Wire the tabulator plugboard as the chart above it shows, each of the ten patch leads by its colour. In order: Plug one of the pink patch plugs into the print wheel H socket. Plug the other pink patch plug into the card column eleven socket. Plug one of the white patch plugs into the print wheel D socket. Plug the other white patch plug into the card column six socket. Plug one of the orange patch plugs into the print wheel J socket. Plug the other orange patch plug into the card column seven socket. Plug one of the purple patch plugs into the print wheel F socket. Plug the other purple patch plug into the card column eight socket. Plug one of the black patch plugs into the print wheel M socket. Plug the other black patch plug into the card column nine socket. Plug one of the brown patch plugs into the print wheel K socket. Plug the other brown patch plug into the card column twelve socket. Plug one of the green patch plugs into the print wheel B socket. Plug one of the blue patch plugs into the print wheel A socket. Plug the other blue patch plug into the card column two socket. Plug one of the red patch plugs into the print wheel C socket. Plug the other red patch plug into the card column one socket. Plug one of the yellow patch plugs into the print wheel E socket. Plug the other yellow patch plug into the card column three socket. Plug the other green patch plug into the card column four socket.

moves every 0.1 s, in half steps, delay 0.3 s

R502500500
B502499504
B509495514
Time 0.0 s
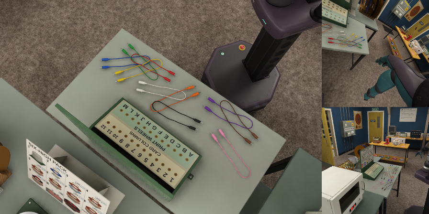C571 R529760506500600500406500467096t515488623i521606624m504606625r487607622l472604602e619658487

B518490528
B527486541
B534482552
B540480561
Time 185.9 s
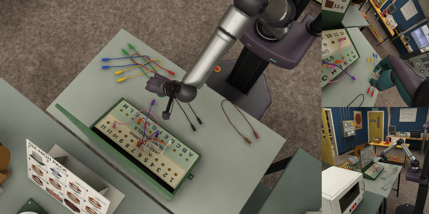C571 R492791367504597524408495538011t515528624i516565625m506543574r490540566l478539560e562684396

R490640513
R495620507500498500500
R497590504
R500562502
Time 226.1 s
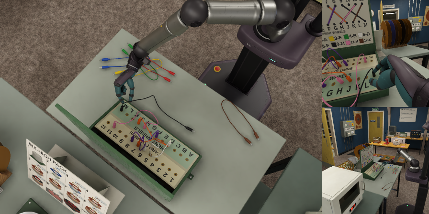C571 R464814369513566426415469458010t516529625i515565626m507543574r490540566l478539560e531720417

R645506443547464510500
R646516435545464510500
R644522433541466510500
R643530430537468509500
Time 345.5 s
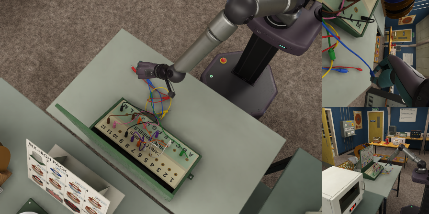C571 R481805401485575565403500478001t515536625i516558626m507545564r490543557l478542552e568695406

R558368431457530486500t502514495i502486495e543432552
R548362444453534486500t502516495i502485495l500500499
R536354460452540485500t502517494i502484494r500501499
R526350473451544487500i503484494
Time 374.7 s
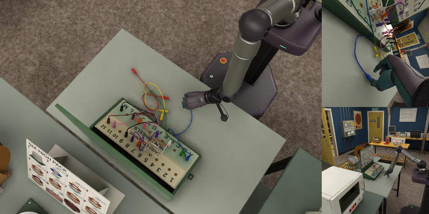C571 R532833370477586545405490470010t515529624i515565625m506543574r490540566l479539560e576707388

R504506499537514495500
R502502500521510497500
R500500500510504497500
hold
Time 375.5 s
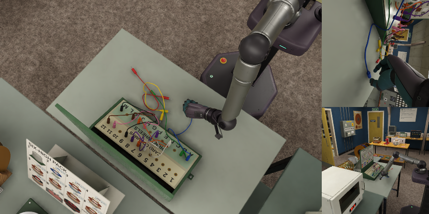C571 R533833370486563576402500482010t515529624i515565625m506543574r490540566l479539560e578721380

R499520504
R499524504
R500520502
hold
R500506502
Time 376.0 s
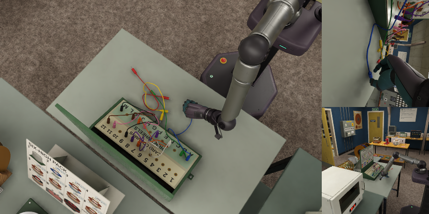C571 R533836370486563576402500482010t515529624i515565625m506543574r490540566l479539560e578723380

hold
R500500502t500504500i500496500
hold
Ri501495500
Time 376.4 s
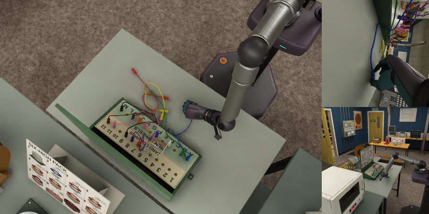C571 R533838370486563576402500482010t515529624i515565625m506543574r490540566l479539560e577725379

Rt500503500i500494500
Rt500503500i501494500
Rt500503501i501494500
Rt500504500i501492499
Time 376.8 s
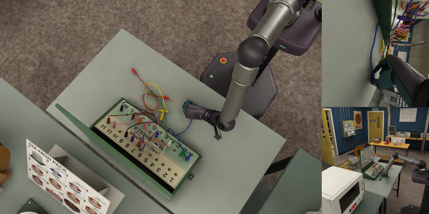C571 R533837370486563576402500482004t515533624i515561626m506543574r490540566l479539560e577725379

Rt500503499i501493498
Rt501509496i502488495m500500497r500500497l500501498
Rt502515494i503484493l501500497
Rt502516494m500500497r500500497l501501497
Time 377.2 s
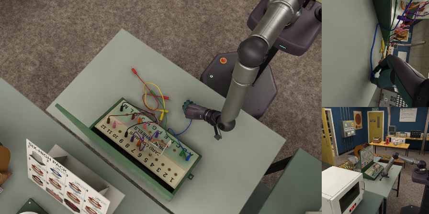C571 R533837370486563576402500482002t515534625i516558627m506543574r490540566l479539560e578725379

Rm500500497r500500497l501501497
Ri503485494m500500497r500500497
Ri503484494m500500497r500500497l500500498
R502500502498500500500m500500497r500500497l500500498
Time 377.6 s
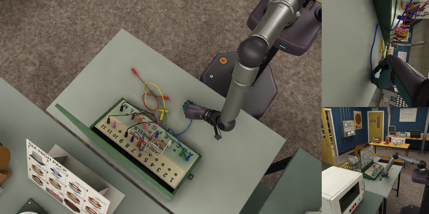C571 R533837370486563576402500482000t515535624i516557625m506544571r490540563l479540556e578725379

hold
Rm500500497r500501497l500501498
hold
R500494502m500500497l500501498
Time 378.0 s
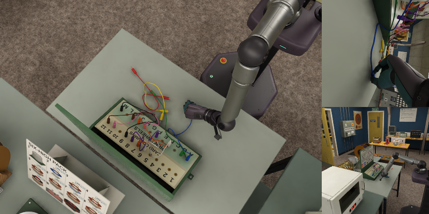C571 R533837370486564576402500482000t515536624i516558626m506544567r490540559l479540553e578725379

R500482500500500500500
R503458492500500502500m500501498r500501499
R505430478499498506500t502510497i501489496
R510408459492492517500t501506499i500493498r499501499
R514398439479480536500
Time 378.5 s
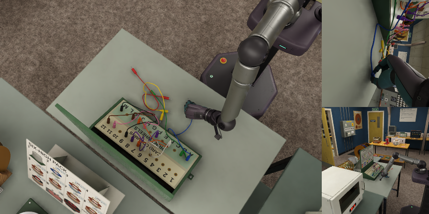C571 R533836370486564576402500482000t515535624i517557626m506544564r490541557l478541551e578723380

R514402425465470550500t501507498m500500501r500501500
R515416421454462556500l500500501
R508432422442458553500t501509497i501491497
R502444428435452546500t501508498
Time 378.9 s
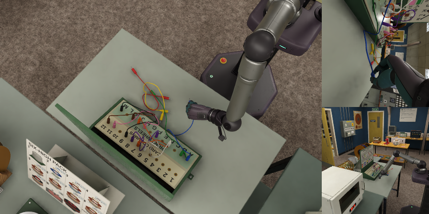C571 R534822362473566570404487476002t515534624i516558626m506545563r490542556l478542551e586712379

R495452431429448535500t501507498i501492498
R491460434424446522500
R484466435422444510500t501509497i502490497l501500499
R481470435422442496500t501511497i502489496m500500499
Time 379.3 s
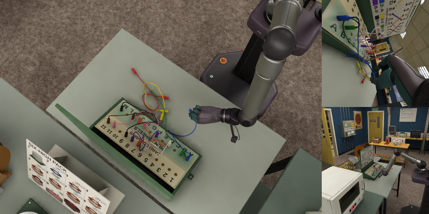C571 R534811348439570537421450465001t515535624i516558626m507545564r490543556l478542552e596706377

R473474434423440484500t501513496i502487495
R467478433429440472500t501514495i502486495
R461482432435440459500t502516494i503485494
R455484429442440450500
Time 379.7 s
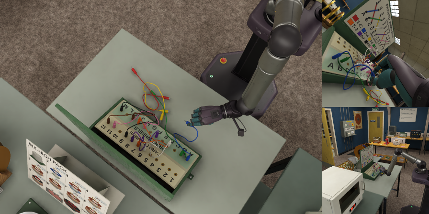C571 R530805334432571485435431468001t515535624i516557626m507545563r490543556l478542551e594703379

R449486427449442443500
R444490422460444436500
R438496419470448435500
R431500416480452437500
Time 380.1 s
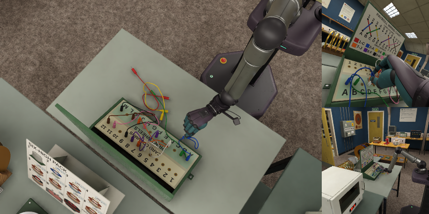C571 R525802320461570440430435470001t515535624i517557626m507545563r490543556l479542551e579704388

R428510422489462446500e415582547
R431518430495474459500e439592522
R445524446499486476500
R460524464500494488500
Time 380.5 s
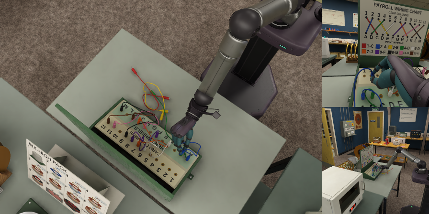C571 R518802305507564423421457457001t515535624i517557626m507545563r490543556l479542551e562713399

R476518481
R489510492t501512496i501486494r499500499
Rt500507498i500490497
Rt500506499i500492498
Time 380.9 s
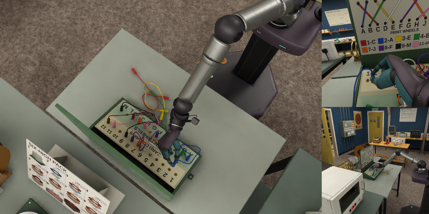C571 R511807296523561424420468450001t515535624i517557626m507545563r490543556l479542551e557724399

Rm500500501r500500501l500500501
hold
Rt501509498i501491497
R500498502i501490497
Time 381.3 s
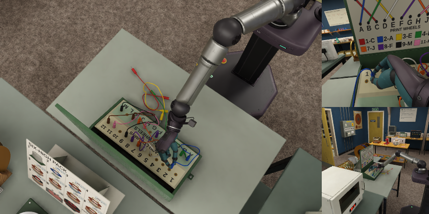C571 R510808295523561424419468450002t515534624i516557626m507545563r490543556l478542551e557725399

R498500502t501510497
R496502501i502489497
R496504501t501511497r500500499l500500499
R498506502
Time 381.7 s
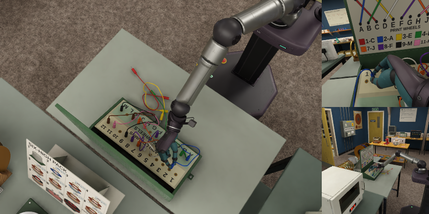C571 R510808295523561424419468450002t515534625i516557626m507545564r490543557l478542552e557725399

R498508500
R498510498
R498510498
R498510498
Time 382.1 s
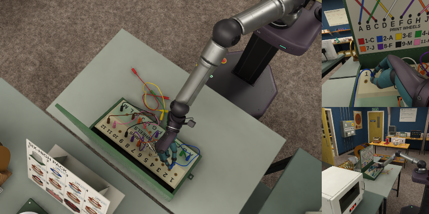C571 R509809295523561424419468450002t515534625i516557626m507545564r490543556l478542551e557727399

hold
hold
Rt501513496i502487495m500500499
Rt501515495i502485494
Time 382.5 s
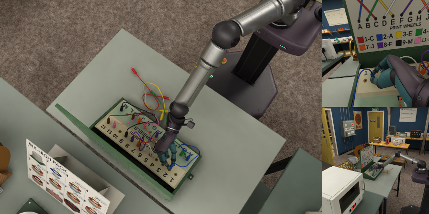C571 R508810295523561424419468450001t515534625i516556626m507545564r490543556l478542551e557729398

R502502502t501517495i502483494r500501500
Rt502519494i503482493
Rt502520493i504480492
R502504500
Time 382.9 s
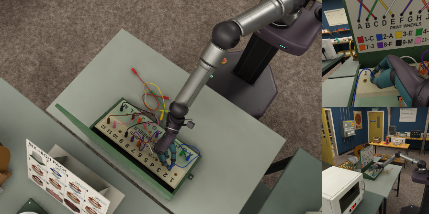C571 R508810294523561424419468450001t515534625i516556626m507545563r490543556l478542551e557729398

R502506500
R502510500498500502500
R502512500497502504500
R502516500495502505500
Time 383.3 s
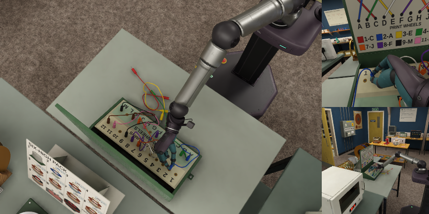C571 R508810294523561424419468450001t515535625i516556626m507545563r490543556l478542551e557729398

R502514500t501519494i503481493
hold
R502508502500500502500
hold
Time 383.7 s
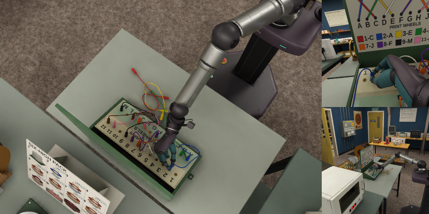C571 R508812294521560423420465451001t516535625i516556626m507545563r490543556l478542551e557731398

hold
R502508500
Rt501522492i504478491
R502510500t501525490i505474488
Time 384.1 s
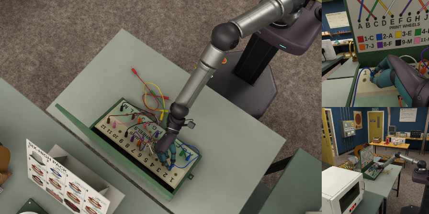C571 R508812294520559422420464452000t516535625i516556627m507545563r490543556l478542551e557731398

R502512500500500502500
R502514500t501525490
R502516500497502504500
R502518500497502506500
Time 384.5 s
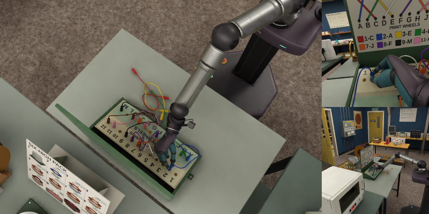C571 R508812294520559422420464452000t517535625i516556626m507545563r490543556l478542551e557732398

R502522498497502506500
R502524498497500506500
R502524498499500506500
hold
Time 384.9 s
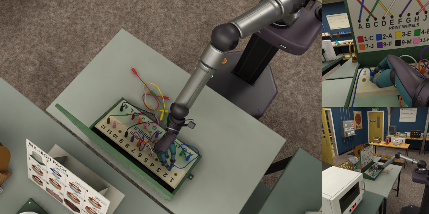C571 R508812294518558421421461453000t518535625i516555626m507545563r490543556l478542551e556733397

hold
hold
hold
R504502499505500493500
